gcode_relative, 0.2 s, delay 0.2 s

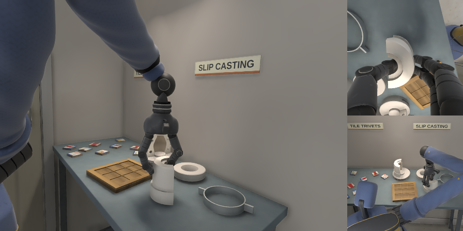R 337 -593 100, 0 1 -100, -52 86 1, 32, tips 0 -27 177, 15 27 178, -15 27 178. Base. Camera -226 -849 344, 93 35 -12, 36 -93 5

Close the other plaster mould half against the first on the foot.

G91 G1 X18.2 Y3.6 Z18.7 A-0.1 B-0.3 C5.9 S16.6
